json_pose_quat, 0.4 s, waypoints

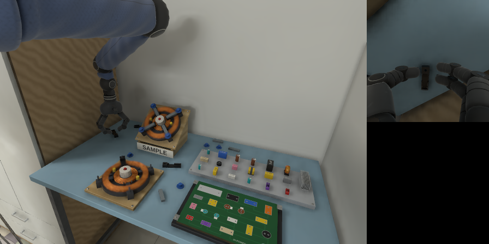R 725 146 42, -2 -1 -100, -89 46 1, 33, tips 0 -29 159, 15 27 160, -15 27 161. Base. Camera 87 -697 583, 76 48 -44, 54 -84 1
{"arm": {"position": [0.725, 0.146, 0.042], "rotation": [0.009, 0.519, -0.855, 0.000], "gripper": 0.033, "thumb": [0.000, -0.029, 0.159], "index": [0.015, 0.027, 0.160], "middle": [-0.015, 0.027, 0.161]}, "base": [0.000, 0.000, 0.000]}

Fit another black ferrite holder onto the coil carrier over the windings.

{"arm": {"position": [0.740, 0.168, 0.028], "rotation": [0.003, 0.520, -0.854, 0.000], "middle": [-0.015, 0.027, 0.160]}}
